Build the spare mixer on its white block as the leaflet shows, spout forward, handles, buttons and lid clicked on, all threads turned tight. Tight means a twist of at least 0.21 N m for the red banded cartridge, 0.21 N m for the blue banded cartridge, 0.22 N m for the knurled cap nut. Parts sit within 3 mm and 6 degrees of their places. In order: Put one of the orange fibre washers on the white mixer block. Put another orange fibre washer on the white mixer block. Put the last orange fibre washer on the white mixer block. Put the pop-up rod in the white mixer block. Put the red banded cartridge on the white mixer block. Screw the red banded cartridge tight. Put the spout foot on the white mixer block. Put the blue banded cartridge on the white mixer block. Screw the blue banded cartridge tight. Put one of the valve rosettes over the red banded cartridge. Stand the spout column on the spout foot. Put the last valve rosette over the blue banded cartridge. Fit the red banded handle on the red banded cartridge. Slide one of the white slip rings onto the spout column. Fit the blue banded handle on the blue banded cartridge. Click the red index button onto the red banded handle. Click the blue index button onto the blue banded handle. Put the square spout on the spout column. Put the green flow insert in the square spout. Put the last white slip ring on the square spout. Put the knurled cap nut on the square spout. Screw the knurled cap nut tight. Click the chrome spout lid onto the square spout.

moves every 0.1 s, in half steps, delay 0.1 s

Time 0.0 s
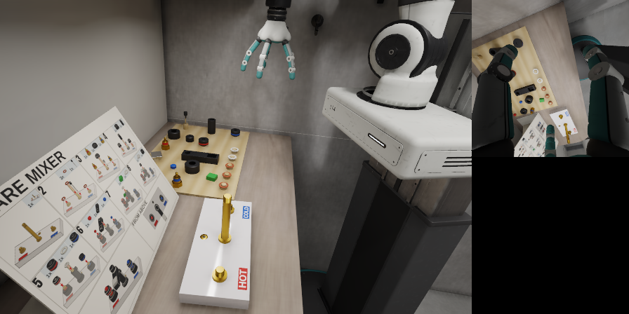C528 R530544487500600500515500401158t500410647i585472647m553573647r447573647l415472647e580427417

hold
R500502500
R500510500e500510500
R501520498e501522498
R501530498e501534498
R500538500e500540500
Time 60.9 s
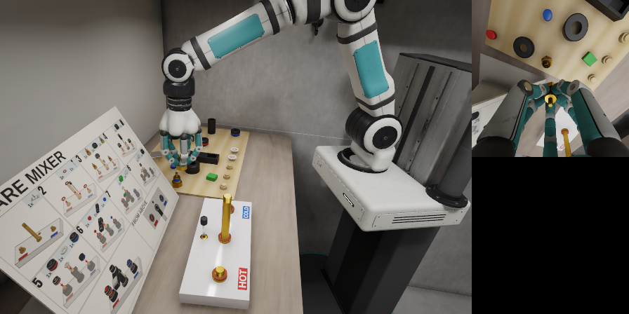C528 R468594412500600500585500447016t500484646i516494646m510513646r491512647l485495646e561490425

R532486380498454499500
R527486380498454499500
R525486379498456499500
R527486380498458499500
R532490383498458499500
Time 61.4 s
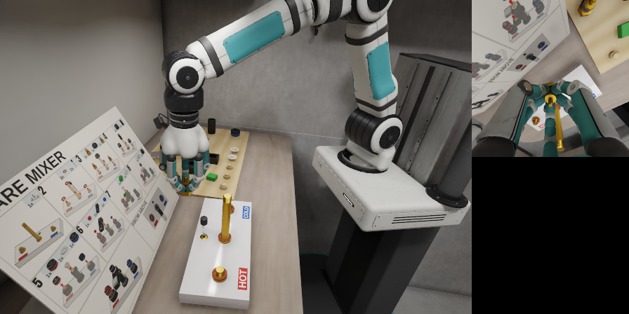C528 R476591379500600501599500489016t500484646i516494646m510513646r491512647l485495646e564490415

R542494386498456499500
R557506392498456499500
R569518403497456501500
R568532426497462501500
R558538445497470501500
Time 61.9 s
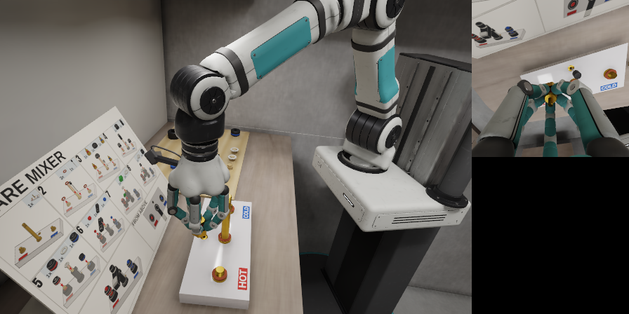C528 R489592349500600501596500529016t500484646i516494646m510513646r491512647l485495646e566492405

R540538469498482499500
R522530485498490499500
R509520496i484506491l517505490
R504510500
hold
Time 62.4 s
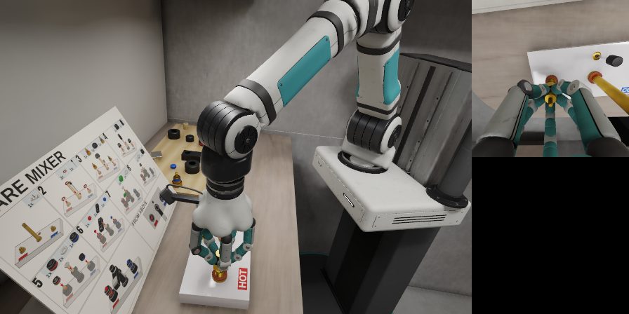C528 R498601340500600500589500545016t500484646i516494646m510513646r491512647l485495646e567493401

hold
hold
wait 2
R501496507
hold
hold
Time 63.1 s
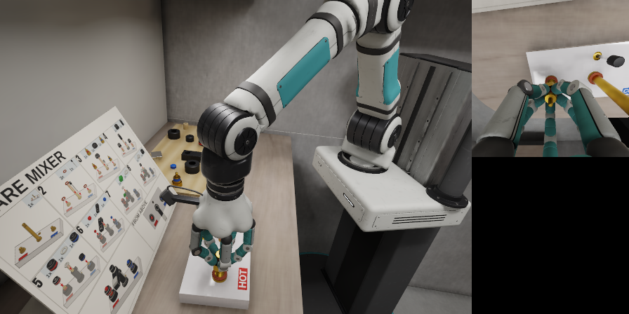C528 R498601340500600500590500545016t500484646i516495646m510513646r491512647l485495646e567493401

hold
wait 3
R502504501
R502510501
R503514504
R503514504
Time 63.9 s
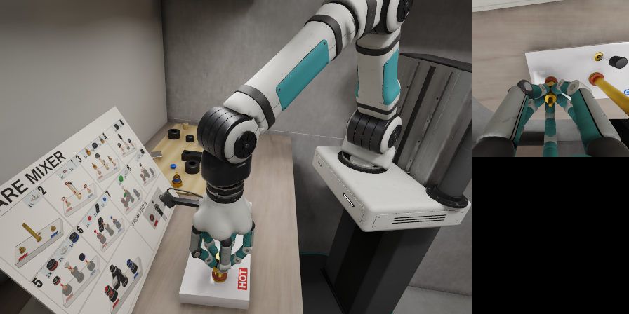C528 R498603340500600500590500545016t500484646i516495646m510513646r491512647l485495646e566493401

R501512503
R502510501
R502506501
hold
hold
R502500501502534501500t500518489i476508484m484480484r515479484l524507484
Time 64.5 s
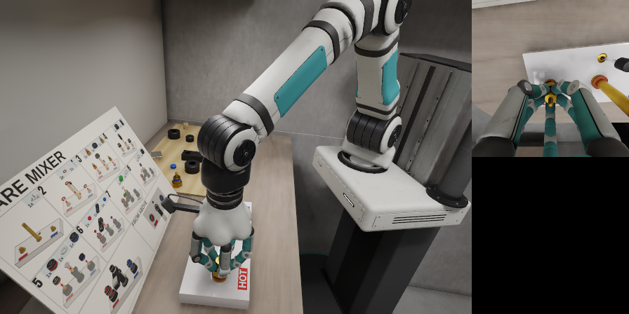C528 R498606340500600500590500544016t500484646i516494646m510513646r491512646l485495646e565494400

R502500501502570501500t500520487i474509481m483478481r516477481l527508481
R500500500500592500500t500521487
R499500502500602500500i473510481
R499500502500606500500r516476481
R499500502500608500500m483477480
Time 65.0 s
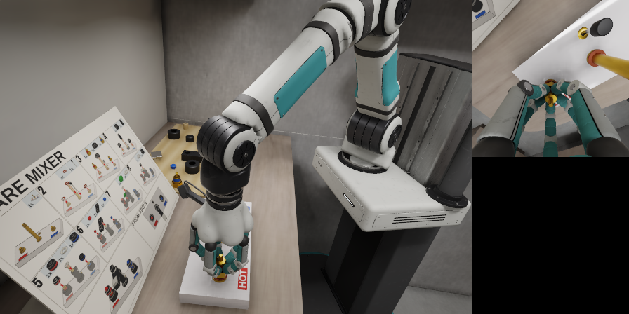C528 R498606340500600500599500484015t500484646i516494646m510513646r491512646l486496646e565494399

R499500502499608502500
R499500502499606502500
R499500502500606500500
R499500502500608500500
R499500502500608500500
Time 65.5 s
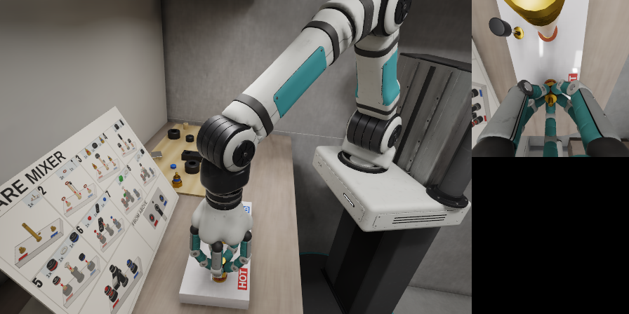C528 R498606340500600500540500408015t500484646i516494646m510513646r492512646l486496646e565494400

R500500504500606500500
R500500504500606500500
R500500504500608500500
R500500504500608500500
R500500504500606500500
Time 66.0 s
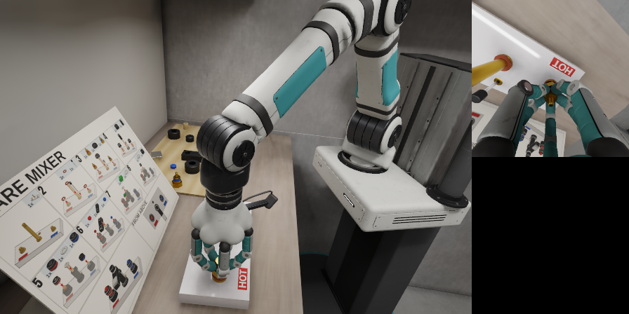C528 R498606341500600500445500417015t500484646i516494646m510513646r492512646l486496646e565494400

R500500504500606500500
R501500503500608500500
R503500504500608500500i473511480m482478480r515476481l526507481
R503500504500606500500
R503500504500606500500
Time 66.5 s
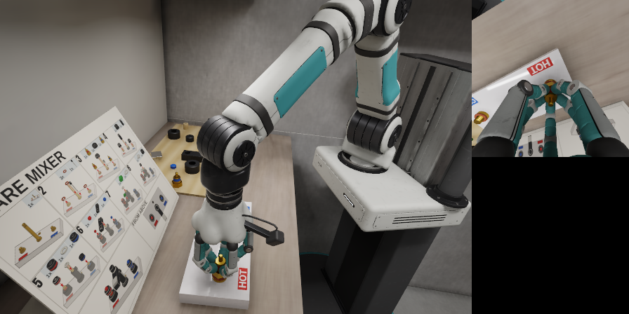C528 R498606341500600500400500501015t500484646i516494646m510513646r492512646l486495646e565494400

R503500504500608500500
R503500504500608500500
R503500504500606500500
R503500504500606500500
R503500504500608500500
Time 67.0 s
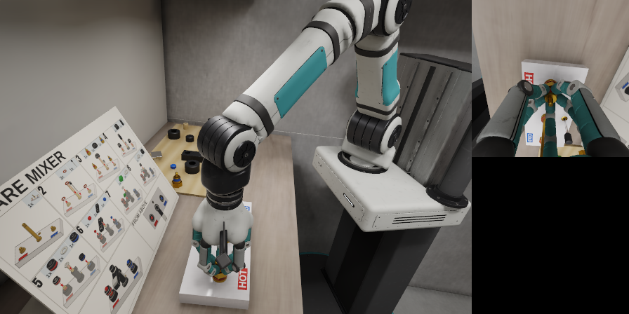C528 R498606341500600500446500584015t500484646i516494646m510513646r491512646l486495646e565494400

R504500502500608500500
R502500501500606500500
R502500501500596500500
R502500501499582502500
R501500503499550502500
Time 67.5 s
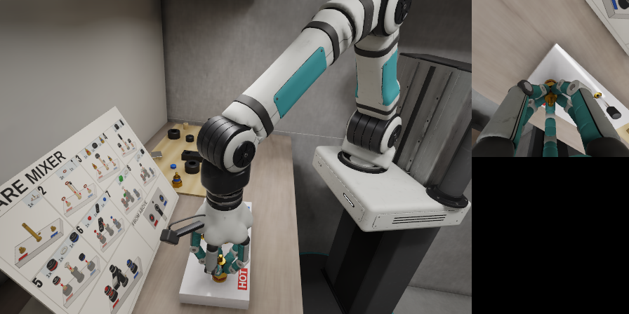C528 R498607341500600500539500592015t500484646i516495646m509513646r491512646l486495646e565494400

hold
hold
hold
R504500502500498500500t500511494i486506491m491488491r508487492l514504491
R504500502500496500500t500501500i499500500m500499500r500499500l501500500
R501500503500492500500t500499500i501500500m500501500r500501500l499500500
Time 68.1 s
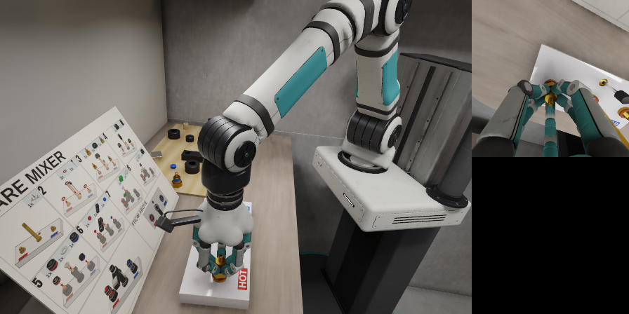C528 R498607340500600500558500581016t500484646i516495646m510513646r491512646l486495646e565494400

R501500503500492500500r500501500
R504502502500490500500t500500499i500500499m500500499r500500499l500500499
R504500502500484500500t500499499i501500499m501500499r500500499l500500499
R501498503500458500500t500495499i504498499m503503499r498504499l495499499
R501498503500432500500t500494500i506498500m504505500r496507500l493498500
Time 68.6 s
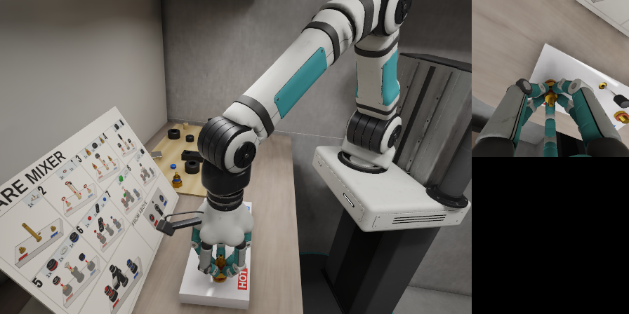C528 R499607340500600500551500586020t500482646i518494646m511515646r490514646l484494646e565494400

R501498503500412500500i505498501r496506501
R502498501500400500500t500498501i502500501m501502501r498503501l497499501
R502498501500396500500
R501498503500396500500
R501498503498396499500
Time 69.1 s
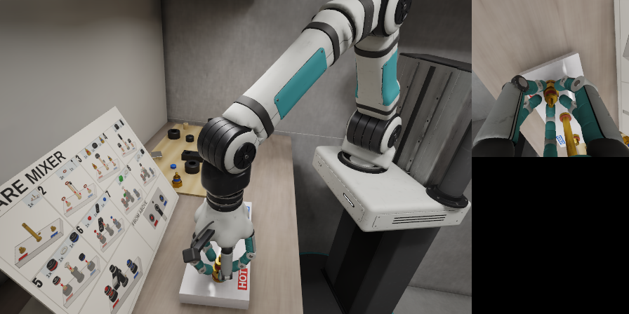C528 R498607340500600501473499596032t500476647i523493646m514520646r486520647l477493646e565494399

R501496503498394499500
R501496503500394500500
R501498503500396500500
R502498501500396500500
R501498503500396500500
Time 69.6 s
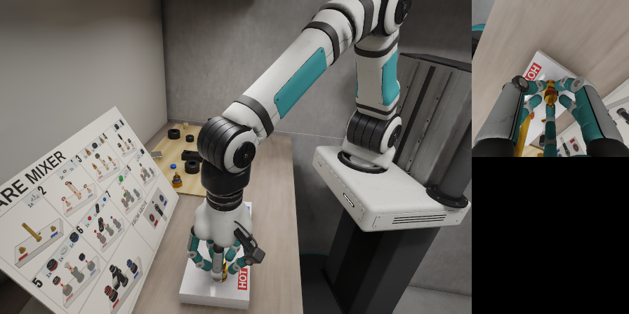C528 R498607341500600500405500531032t500476647i523493646m514519646r486520647l477493646e565494399

R501498503500396500500
R501498503500396500500
R501498503500396500500
R502498501498394499500
R502498501498394499500
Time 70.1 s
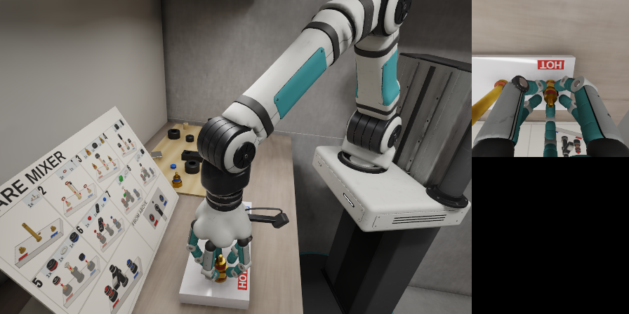C528 R498607341500600501421500439032t500476647i523493646m514519646r486520647l477493646e565494399

R501498503500396500500
R501498503500396500500
R501498503500396500500
R501498503500396500500
R502498501499396502500
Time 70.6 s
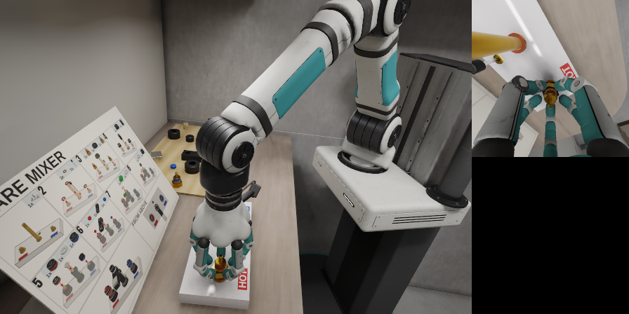C528 R498607341500600500507500400032t500476647i523493646m514519646r486520647l477493646e565494400

R502498501499394502500
R502496501500394500500
R501496503500396500500
R501498503500396500500
R503498504500396500500
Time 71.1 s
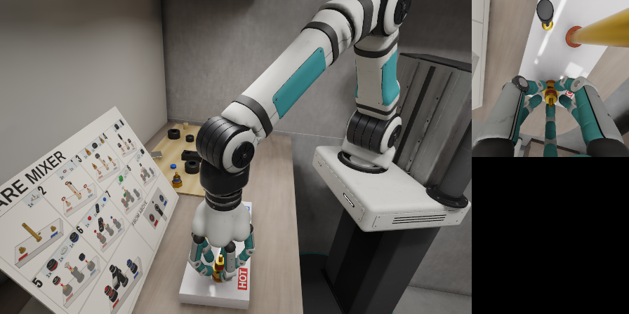C528 R498607341500600500587500451032t500476647i523493646m514519646r486520647l477493646e565494399

R504498502500398500500t500502500i499500500m499499500r501498500l501500500
R502498501500406500500t500505500i496501500m498496500r503495500l504501500
R501498503500418500500t500505500
R501498503500448500500t500505500i496501500m497496500r503495499l505502500
Rt500505500i496501500m497496500r504495499l505502500
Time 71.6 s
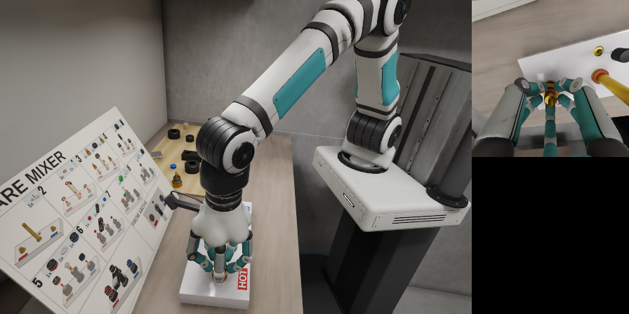C528 R498607341500600501593500537025t500480647i520493646m512517647r488516647l480493647e565494399

R502498501499528502500t500505500i496501500m497496500r501499500l505502500
R501498503499566502500t500501500i496502500m498498500l503501500
R501498503500590500500i495502500m499500499l500500499
R501500503498602499500t500506497i495502497m495495496r504493496l507502496
R502500501500606500500t500514492i485505490m488486489r511484489l519505489
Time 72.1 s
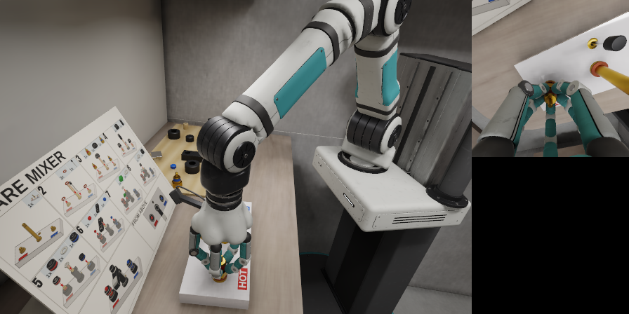C528 R498607341500600501600500505020t500483647i516495647m511514647r489516648l483495648e565494399

R502498501500606500500t500520488i476508483m482477482r517475481l528508482
R502498501500608500500t500521486i473510479m480475479r518474478l530509478
R502498501500608500500t500521487i472510479m480476479r517474479
R502498501500606500500i472511479
R502498501500606500500i473510480l530509479
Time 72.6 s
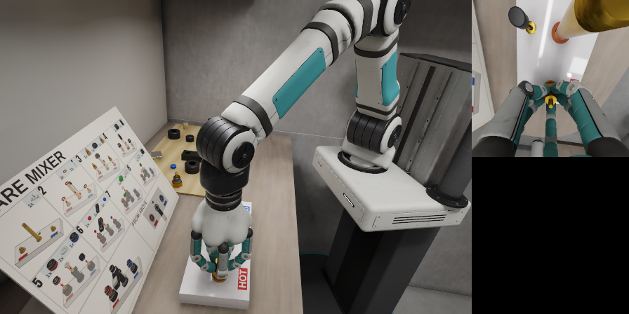C528 R498607341500600500558500419016t500485646i516494647m512512647r491514647l484496647e565494399

R502498501499608502500
R502498501500608500500
R500498500500606500500
R500498500500606500500
R500498500500608500500
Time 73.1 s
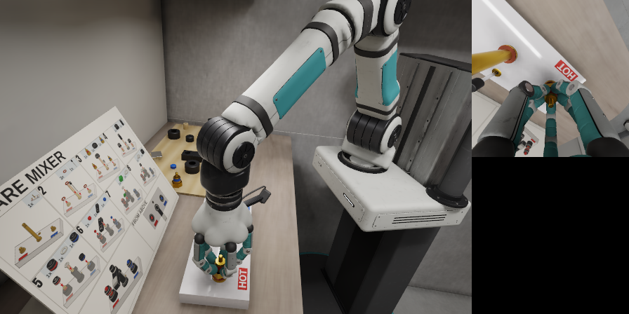C528 R498607341500600500464500407016t500485646i516493647m512512647r491514647l484496647e565494399

R499498502500608500500
R499498502499606502500
R499498502499606502500
R499498502499608502500
R499498502500608500500
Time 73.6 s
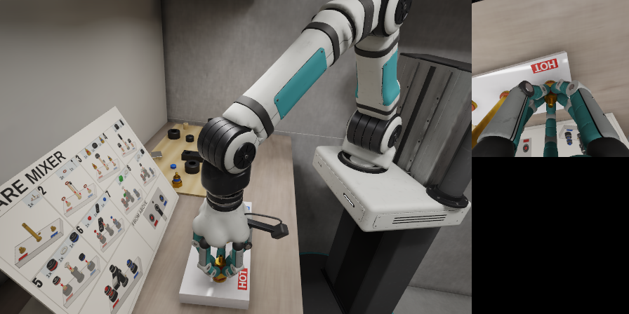C528 R498607341500600500402500480016t500485646i516493647m512512647r491514647l484496647e565494399

R499498502500608500500
R499498502499606502500
R498498504499606502500
R498498504499608502500
R498498504499608502500
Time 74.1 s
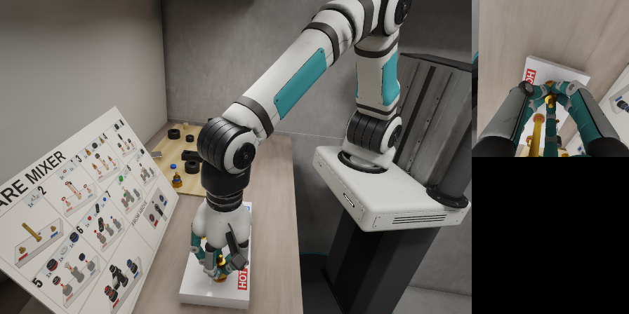C528 R498607340500600500430500572016t500485646i516493647m512512647r491514647l484496647e565494399

R500498504500606500500
R500498504500606500500
R500498504502606501500
R500498504501598503500
R500498504501582503500
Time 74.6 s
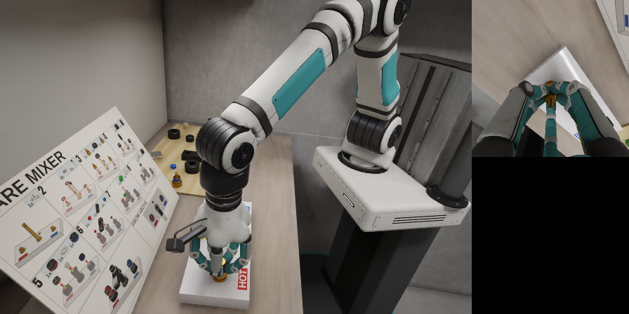C528 R498607340501600500523500597016t500485646i516493647m512512647r491514647l484496647e565494399

R500498504500548500500
R500498504500518500500
hold
hold
R503498504502496501500t500517490i479508485m485482485r513480484l524507484
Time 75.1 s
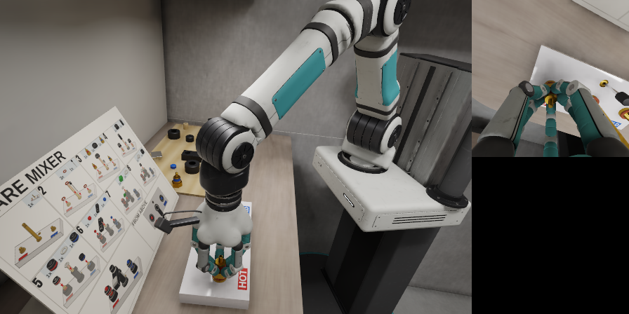C528 R498607340500600500559500581016t500485646i516494647m512512647r491514647l484496647e565494399

R503498504502494501500t500506497i492503496m494493496r505493496l509502496
R502498505500494500500t500499500i501500500m501500500r500501500l499500500
R500498504500492500500m501501500r500501500
R501498503500490500500r500501500l499500500
R501498503500484500500t500500499i502499500m501501500l499500500
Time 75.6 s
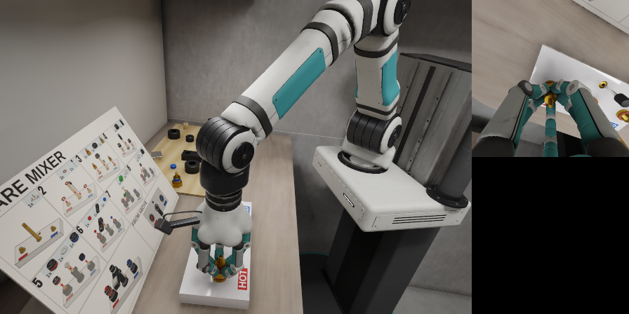C528 R498607341500600500556500583020t500483647i516493647m513513647r490516648l483495647e565494399

R503498504500460500500t500497500i503499500m502503500r499502500l497499500
R503498504499432502500t500493499i506498500m503505500r496505499l493498499
R502498501499410502500t500492500i505499500m501505500r496504499l494498499
R502498501500400500500t500496500i503500500l497499500
R501498503500396500500r499500500
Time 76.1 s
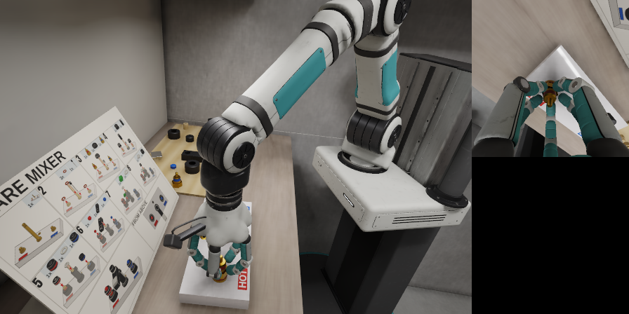C528 R498607341500600500511500599030t500477646i521492647m515517647r487519647l477493646e565494400

R501498503500396500500t500501500l501500500
R501496503500396500500
R502498501500396500500
R502498501500396500500
R502498501500396500500
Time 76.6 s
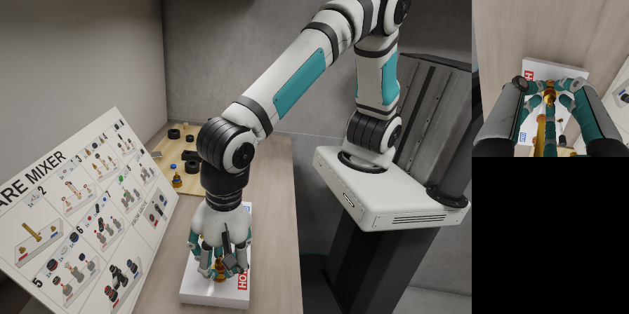C528 R498607341500600500424500565032t500476647i522492647m514519647r486519647l477493647e565494399

R501498503500394500500
R501498503500394500500
R501498503500396500500
R502498501500396500500
R504498502500396500500
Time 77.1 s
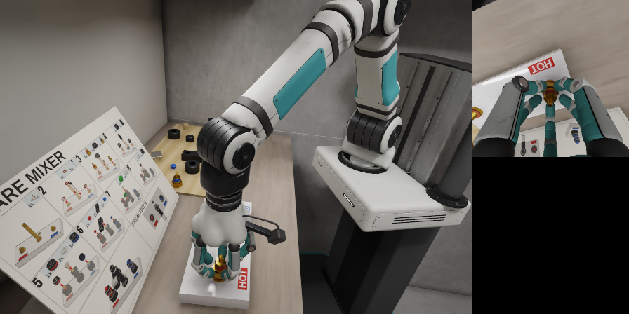C528 R498607341500600500404500473032t500476647i522492647m514519647r486519647l477493647e565494399

R503498504500396500500
R501496503500396500500
R501498503500396500500
R502498501500394500500
R502498501500394500500
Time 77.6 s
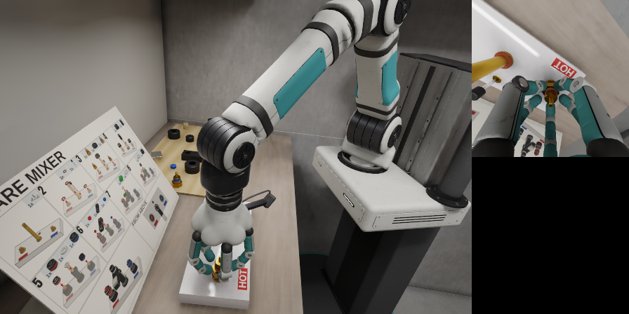C528 R498607341500600500468500405032t500476647i522492647m514519647r486519647l477493647e565494400

R502498501500396500500
R501498503500396500500
R501498503500396500500
R503498504500396500500
R504498502500396500500
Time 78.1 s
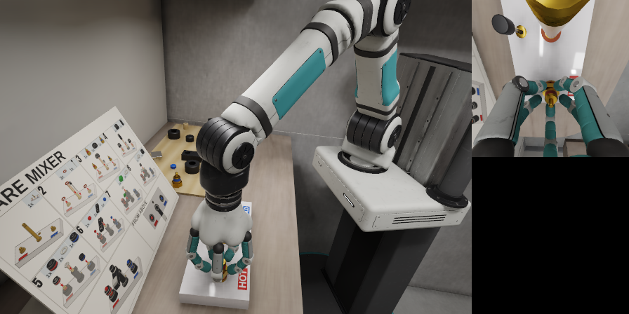C528 R498607341500600500561500421032t500476647i522492647m514519647r486519647l477493647e565494399

R502496501500394500500
R502496501500394500500
R501498503500398500500t500502500i498501500m498498500r501498500l502500500
R501498503500406500500t500505500i495502500m496495500r503496500l505501500
R501498503500420500500t500505500r503496500
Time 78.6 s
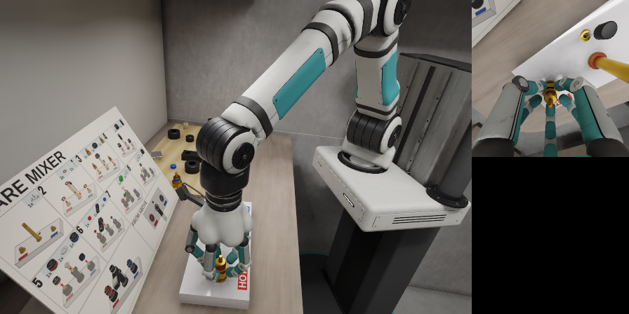C528 R498607341500600501600500507031t500477647i522492647m514519647r486519647l477493647e565494399

R504498502499448502500t500505500i495502500m496495499r503496500l505502500
R504498502497482501500t500505500i495502500m496495499r503495500l505502500
R501498503498526499500t500505500i495502500m496495500r503495500l505502500
R501498503500566500500t500501499i498501499m498498499r501498499l502501499
R502500501500590500500t500509495i488504492m492489492r508489492l513503492
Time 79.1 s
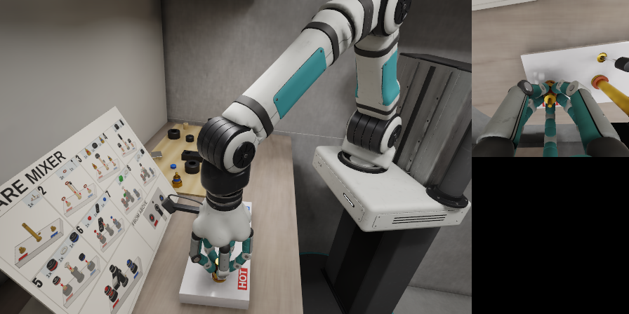C528 R498607341500600500593500537019t500483648i516495648m510514648r490515648l483495648e565494400

R502500501500602500500t500516490i478508485m485481484r514480484l524506484
R499498502500608500500t500521486i472510478m480476477r518475478l529508478
R499498502500608500500l529508479
R499498502499608502500i471510479m481476478l528509479
R499498502501606503500
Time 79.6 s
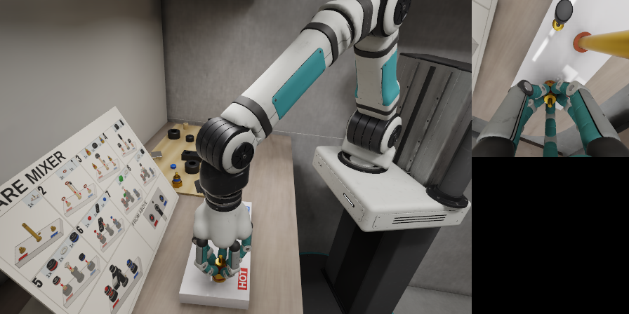C528 R498607341501600500585499448017t500484646i516494647m511513647r490514647l484495647e565495399

R499498502501606503500
R499498502501608503500
R499498502501608503500
R499498502502606501500
R501498503502606501500
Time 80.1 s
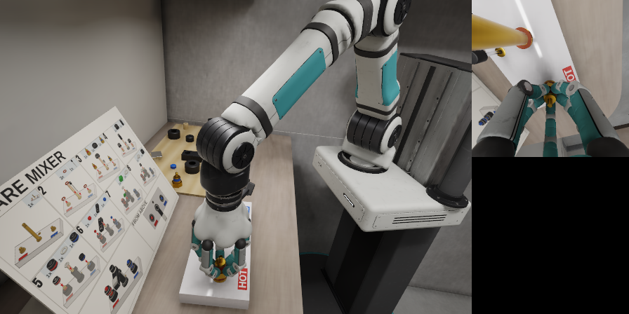C528 R498607340501600500502500400017t500484646i516494647m511513647r490514647l484496647e565494399

R501498503502608501500
R501498503502608501500
R500498504502606501500
R501498503502606501500
R501498503502606501500
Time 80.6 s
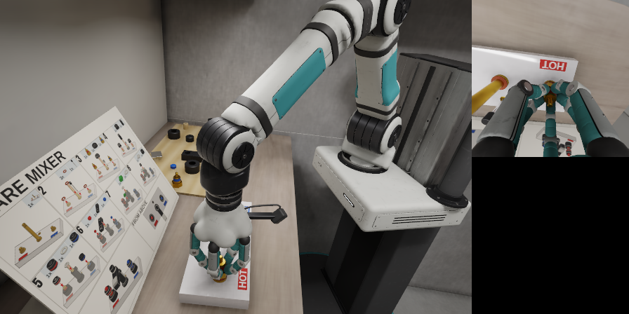C528 R498607340500600499417500444017t500484646i516494647m511513647r491514647l484496647e565494400

R501498503503608499500
R501498503501608498500
R501498503501606498500
R501498503501606498500
R501498503501608498500
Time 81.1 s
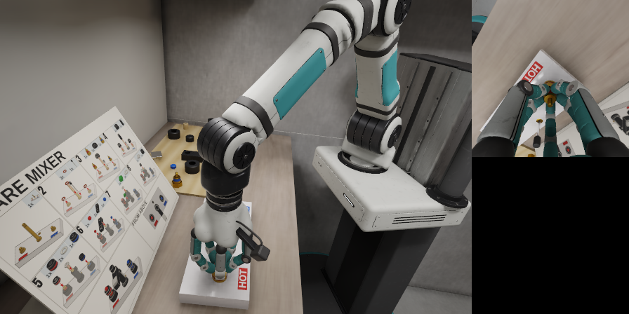C528 R498607340500600500408500539017t500484646i515494647m511513647r490514647l484495647e565494400

R501498503500608500500
R501498503500606500500
R501498503501606498500
R501498503499608497500
R501498503498606499500
